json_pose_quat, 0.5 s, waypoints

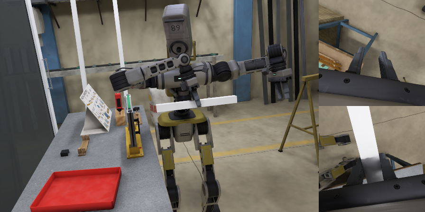R 318 12 1061, 15 26 -95, 99 1 16, 32. L 363 402 1063, 21 13 -97, -96 -16 -23, 32. Base. Camera 1469 -259 1436, -95 8 -31, 11 99 -8
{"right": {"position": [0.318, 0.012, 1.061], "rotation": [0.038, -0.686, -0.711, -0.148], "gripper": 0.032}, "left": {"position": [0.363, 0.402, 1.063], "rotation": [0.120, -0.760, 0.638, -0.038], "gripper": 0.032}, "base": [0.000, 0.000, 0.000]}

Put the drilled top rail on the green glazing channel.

{"right": {"position": [0.318, 0.011, 1.061], "rotation": [0.038, -0.687, -0.711, -0.148], "gripper": 0.021}, "left": {"position": [0.364, 0.402, 1.063], "rotation": [0.120, -0.760, 0.638, -0.037]}, "base": [-0.061, 0.000, 0.004]}
